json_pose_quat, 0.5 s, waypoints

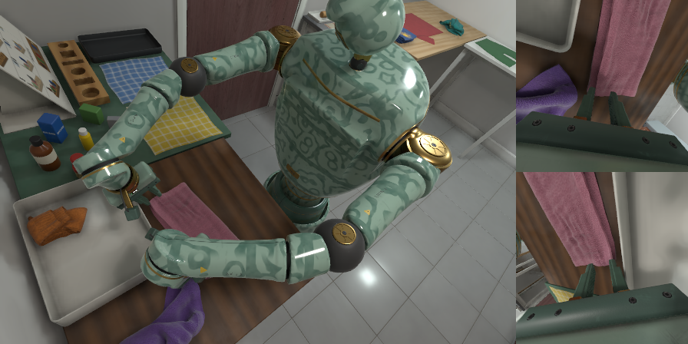R 585 -131 56, -41 -2 -91, 91 0 -41, 26. L 567 96 56, -39 -4 -92, -91 -8 40, 26. Base. Camera 714 263 716, -51 -37 -78, -76 62 21
{"right": {"position": [0.585, -0.131, 0.056], "rotation": [0.141, -0.690, -0.692, 0.158], "gripper": 0.026}, "left": {"position": [0.567, 0.096, 0.056], "rotation": [0.151, 0.722, -0.662, -0.135], "gripper": 0.026}, "base": [0.000, 0.000, 0.000]}

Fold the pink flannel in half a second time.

{"right": {"position": [0.580, -0.103, 0.102], "rotation": [0.060, -0.851, -0.507, 0.125]}, "left": {"position": [0.532, 0.095, 0.100], "rotation": [0.051, 0.866, -0.494, -0.055]}}
